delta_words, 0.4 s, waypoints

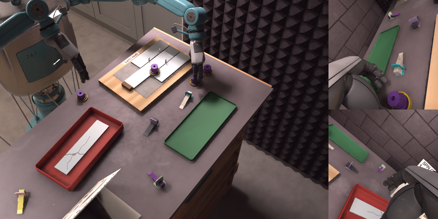R -332 881 871, 0 100 0, 69 0 -72, 96, tips 15 -12 123, 21 106 124, 4 106 125. L 90 1069 1022, 0 100 -1, -15 1 99, 54, tips 15 -13 124, 24 -81 125, 7 -81 125. Base. Camera 1130, -3 79 62, 100 3 0

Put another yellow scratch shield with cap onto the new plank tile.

L right 1 down 49 near 1 close 1t500500500i500500500m500500500 B500500500
